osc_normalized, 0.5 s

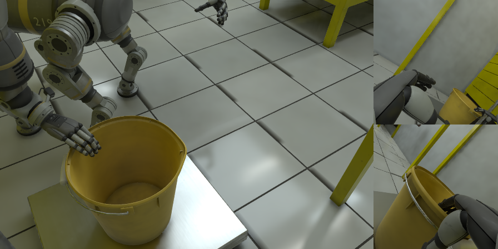R 290 -432 309, 34 -5 -94, 93 -15 34, 79, tips 12 -7 104, 18 85 105, 3 85 105, -11 85 102, -23 87 86. L 504 156 421, -47 -87 -12, -87 48 -9, 81, tips 13 10 103, 18 -89 104, 3 -89 105, -11 -90 102, -24 -88 86. Camera 673 -907 941, -16 69 -71, 97 23 1

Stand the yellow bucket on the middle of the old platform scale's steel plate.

[-0.048, 0.010, 0.013, 0.000, 0.000, 0.000, -0.97, 0.000, 0.000, 0.000, 0.000, 0.000, 0.000, 0.000, 0.000, 0.000, 0.000, 0.000, 0.000, 0.000, 0.000, 0.000, 0.000, 0.000, 0.000, 0.000, 0.000, 0.000, -1.00, 0.000, 0.000, 0.000, 0.000, 0.000, 0.000, 0.000, 0.000, 0.000, 0.000, 0.000, 0.000, 0.000, 0.000, 0.000]
